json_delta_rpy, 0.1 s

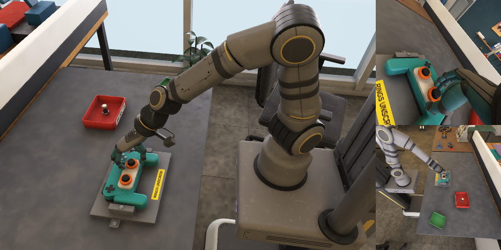R 471 60 940, 0 0 -100, 92 39 0, 38, tips 13 14 104, 20 64 105, 5 65 105. Base. Camera 263 524 1560, 8 -71 -70, -99 -13 1

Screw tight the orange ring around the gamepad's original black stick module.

{"arm": {"rotation": {"roll": 0.2, "pitch": 0.0, "yaw": 11.7}, "grip": 0.48}}
